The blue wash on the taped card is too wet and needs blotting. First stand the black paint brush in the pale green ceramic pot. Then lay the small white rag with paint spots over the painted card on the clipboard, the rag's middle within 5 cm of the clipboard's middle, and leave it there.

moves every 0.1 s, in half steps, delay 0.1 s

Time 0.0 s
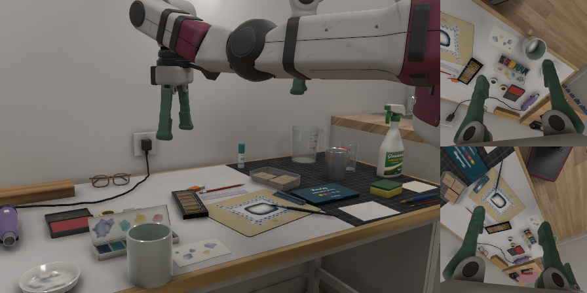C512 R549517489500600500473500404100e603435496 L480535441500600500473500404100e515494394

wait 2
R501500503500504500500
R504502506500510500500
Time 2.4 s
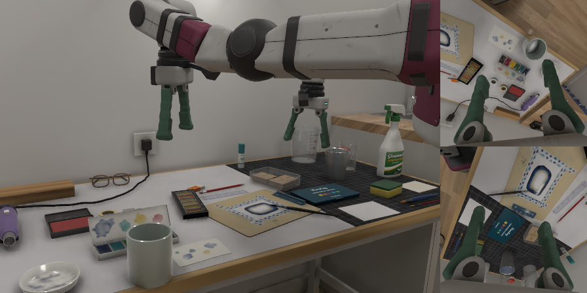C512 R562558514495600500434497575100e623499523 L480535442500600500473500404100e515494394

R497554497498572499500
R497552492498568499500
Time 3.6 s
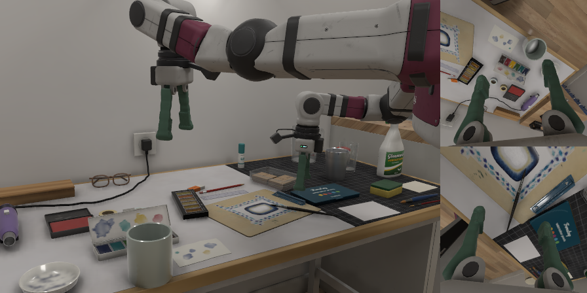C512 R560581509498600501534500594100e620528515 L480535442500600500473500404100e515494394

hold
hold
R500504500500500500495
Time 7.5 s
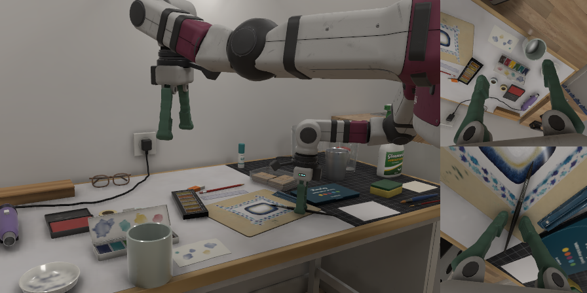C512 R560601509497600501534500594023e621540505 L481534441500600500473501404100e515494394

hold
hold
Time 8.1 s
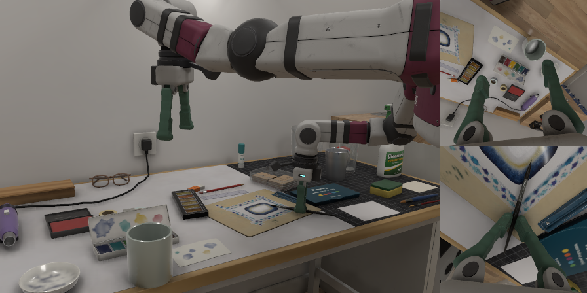C512 R560601509497600501534500594007e621541505 L481534441500600500473501404100e515494394

hold
hold
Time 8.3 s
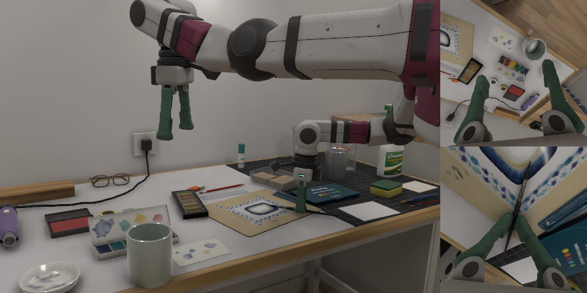C512 R560601509497600501534500594007e621541505 L481534441500600500473501404100e515494394

R501506503 L492488507503500503500
R500498500 L483470514509502509500
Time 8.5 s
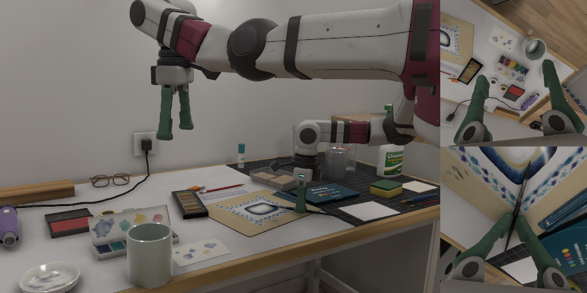C512 R560601509497600501534500594006e621541505 L480533441499600501473501404100e515494394

R498486499500500500500 L468444521517504517500
R489472490498498504500 L459422527523506526500
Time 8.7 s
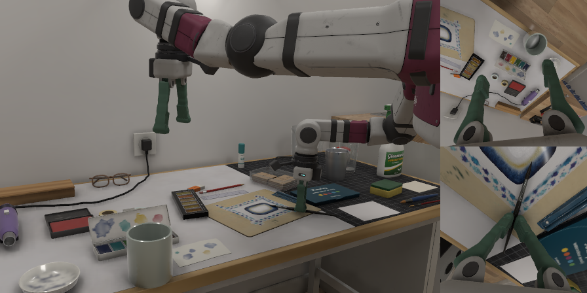C512 R560600509497600501534500594002e621540506 L478530443496600505472504404100e514493393

R473462477498492508500 L454408527529506529500
R458458458498488514500 L454406527529506529500
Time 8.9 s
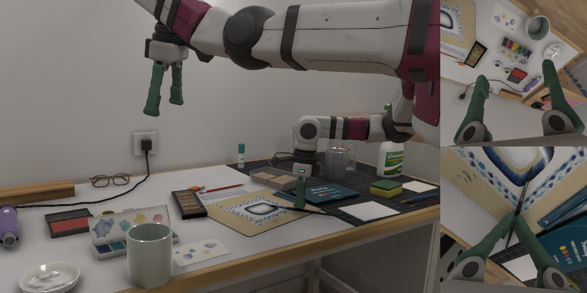C512 R558597508495600501532501595000e621539507 L473520446485598515469510406100e513490392

R442460444495484520500 L462424520522504524500
R457476460495488515500 L482462511512502512500
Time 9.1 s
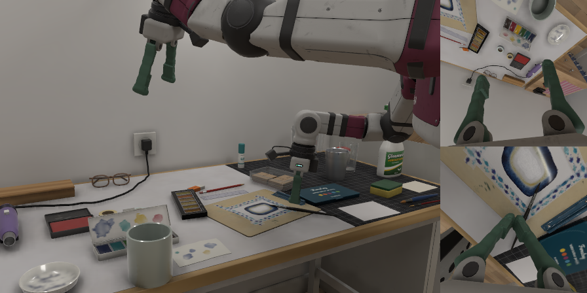C512 R552592503488599499527504596000e619539507 L468510449476594526465516408100e513486391

hold
L499502502
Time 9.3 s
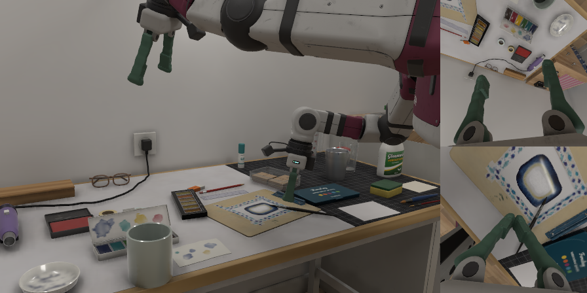C512 R548590499484599498523506597000e617541506 L467507450473592529464518408100e512484390

R502502501500500500500
hold
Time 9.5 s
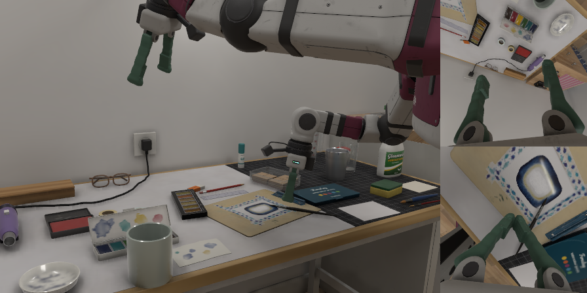C512 R548590500484599497523507597000e617541506 L467507450473592529464518408100e512484390

hold
R500500500500500500536
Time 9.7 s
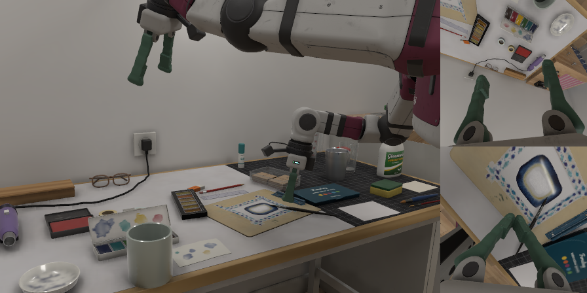C512 R549590499484599497523506597000e617541506 L467507450473592529464518408100e512484390

R500500500 L500500500
hold
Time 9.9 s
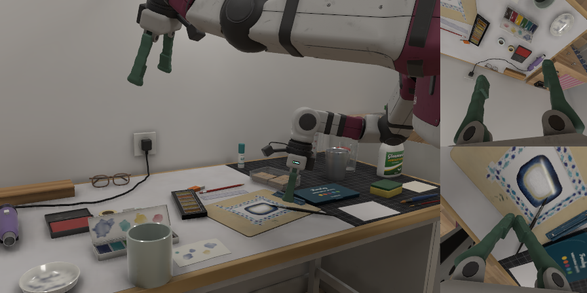C512 R548590499484599497523506597000e617541506 L467507450473592529464518408100e512484390

hold
hold
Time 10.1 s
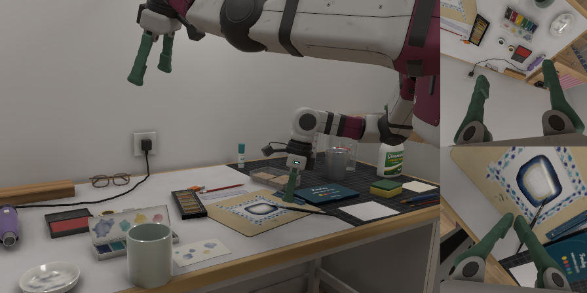C512 R549590499484599497523507597011e617541506 L467507450473592529464518408100e512484390

hold
hold
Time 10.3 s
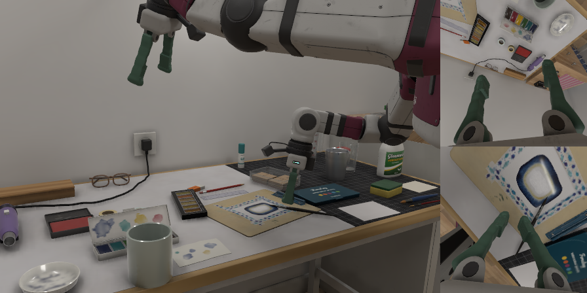C512 R549590499484599497523506597024e617541506 L467507450473592529464518408100e512484390

hold
hold
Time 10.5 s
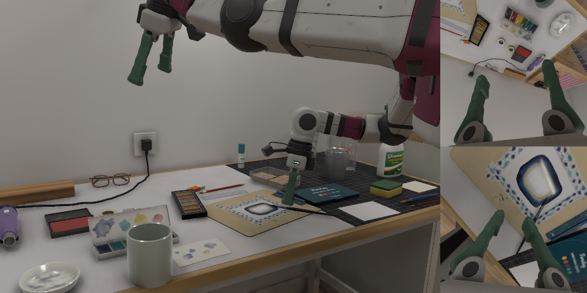C512 R549590499484599497523506597036e617541506 L467507450473592529464518408100e512484390

R503502503501500498500
R509504509502502496500
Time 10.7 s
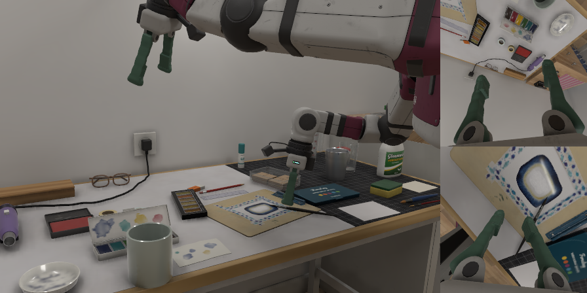C512 R549590499484599497523506597036e617541506 L467507450473592529464518408100e512484390

R520508518501506494500
R531512528501508489500
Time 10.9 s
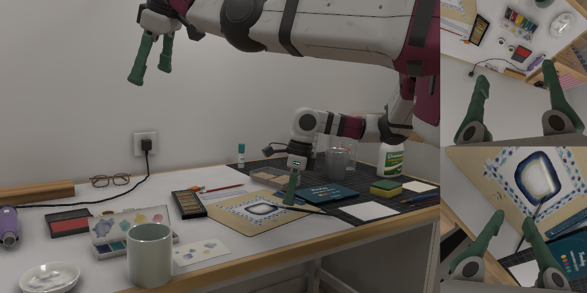C512 R550591501486599498525505597036e617541506 L467507450473592529464518408100e512484390

R536516532502510486500
R538516533504510486500
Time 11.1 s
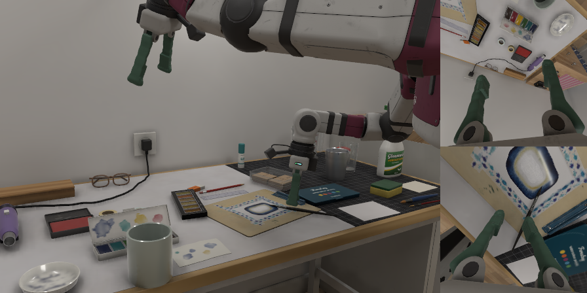C512 R555593505492600499529503596036e619539507 L467507450473592529464518408100e512484390

R529512527502508490500
R518508517502504492500
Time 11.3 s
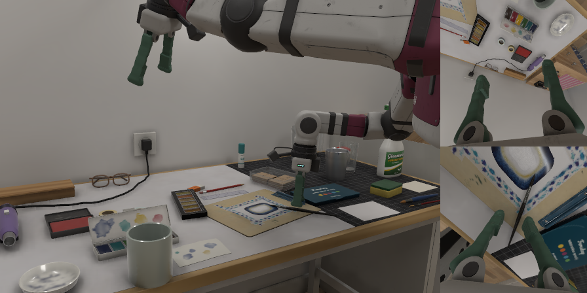C512 R558594508495600500532501595036e620538508 L467507450473592529464518408100e512484390

R508504506502502496500
R502500501
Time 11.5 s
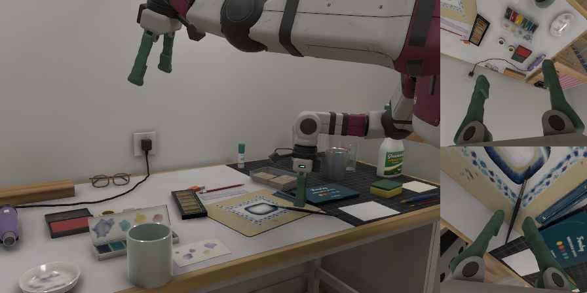C512 R559595509497600501533500594036e620537508 L467507450473592529464518408100e512484390

hold
hold
R500500500500500500487
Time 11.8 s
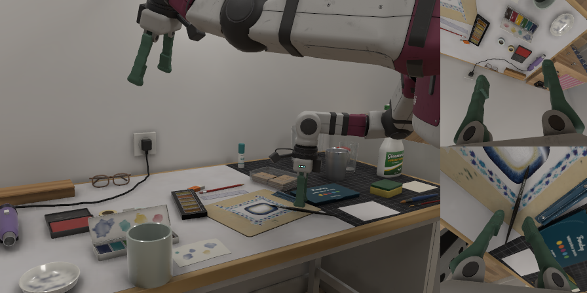C512 R559595509497600501533500594036e621537508 L467507450473592529464518408100e512484390

R500504500
R502508501499500497500
R504510500
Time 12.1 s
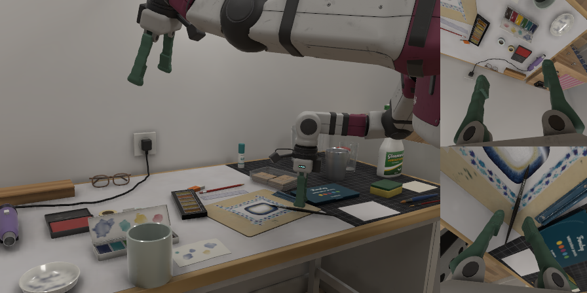C512 R559595509497600501533500594036e621537508 L467507450473592529464518408100e512484390

R503510499499500497500
R502510501
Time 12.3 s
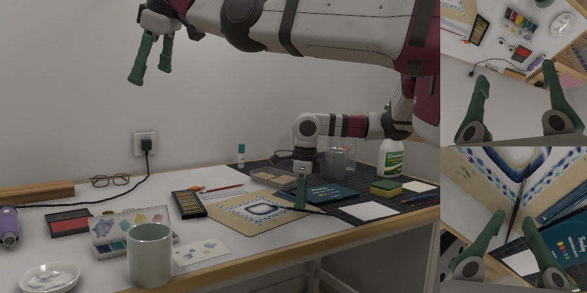C512 R560596509499600500533500594032e620538508 L467507450473592529464518408100e512484390

R502510501501500498500
R503512499
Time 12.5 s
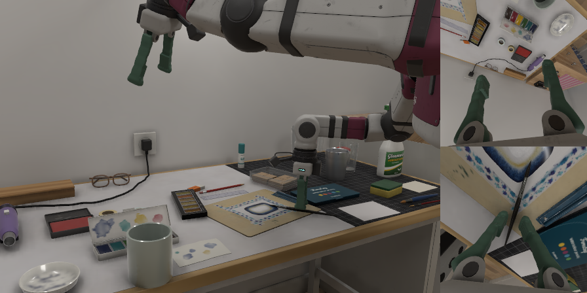C512 R560598510500600500533500594023e620539507 L467507450473592529464518408100e512484390

R500510500
R500510500
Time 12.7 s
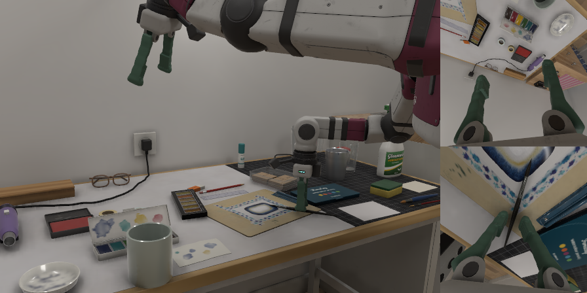C512 R560599509500600500533500594023e620540506 L467507450473592529464518408100e512484390

R500510500
R500512500
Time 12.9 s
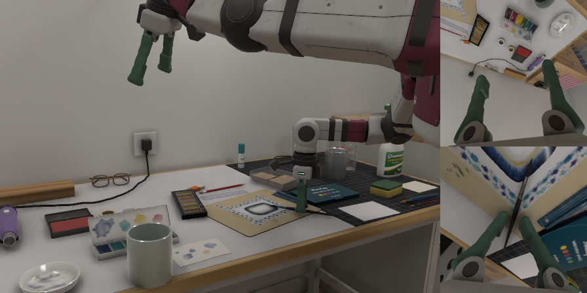C512 R560600509500600500534500594023e620540506 L467507450473592529464518408100e512484390

R500512500
R500500500
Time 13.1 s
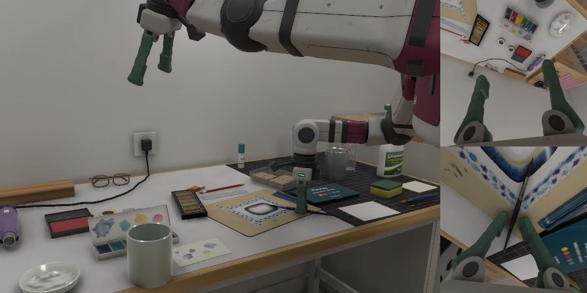C512 R560601509500600500533500594023e620541505 L467507450473592529464518408100e512484390

hold
hold
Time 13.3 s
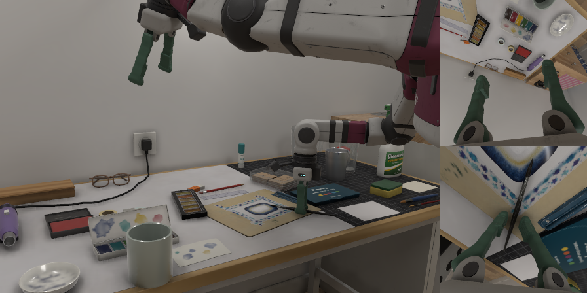C512 R560601509500600500533500594023e620541505 L467507450473592529464518408100e512484390

hold
hold
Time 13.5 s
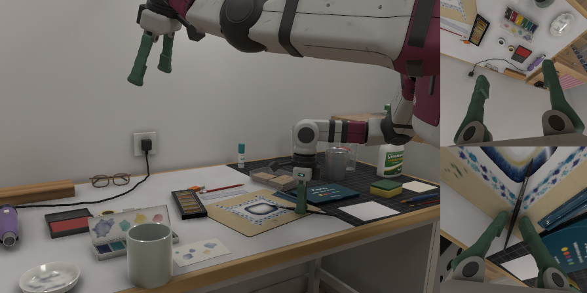C512 R560601509500600500534500594023e620541506 L467507450473592529464518408100e512484390

hold
R500508500
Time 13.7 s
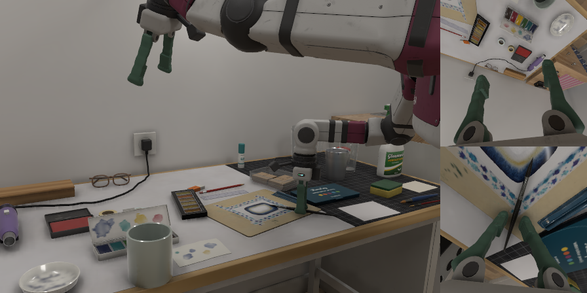C512 R560601509500600500534500594023e620541505 L467507450473592529464518408100e512484390

R500516500500500500477
R500518500
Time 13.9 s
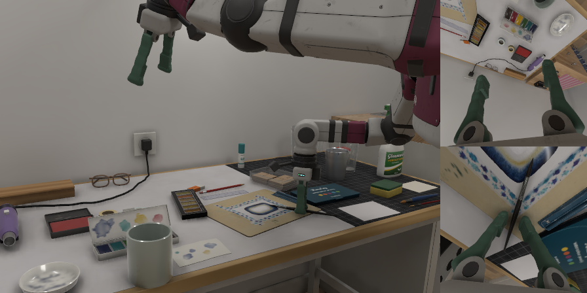C512 R560601509500600500533500594023e620541505 L467507450473592529464518408100e512484390

hold
hold
